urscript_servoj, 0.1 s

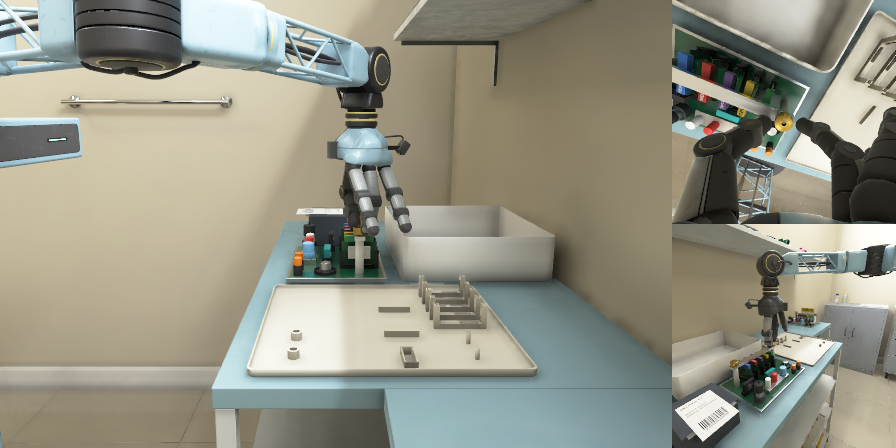R joints 30 88 86 94 92 -85 -54, 754 184 116, 0 0 -100, 46 -89 0, 32, tips 0 -29 176, 30 125 157, 0 27 178, -30 124 158. Torso joints 592. Camera 830 -856 321, -12 97 -20, 99 12 0
servoj([0.5221, 1.5329, 1.4944, 1.6423, 1.6062, -1.4898, -0.9367])
rq_move(201)
set_thumb([0.000, -0.029, 0.176])
set_index([0.030, 0.125, 0.157])
set_middle([0.000, 0.027, 0.178])
set_ring([-0.030, 0.124, 0.158])
set_torso([0.592])

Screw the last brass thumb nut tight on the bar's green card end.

servoj([0.5216, 1.5339, 1.4928, 1.6410, 1.6055, -1.4884, -0.9201])
rq_move(208)
set_thumb([0.000, -0.026, 0.176])
set_middle([0.000, 0.024, 0.178])
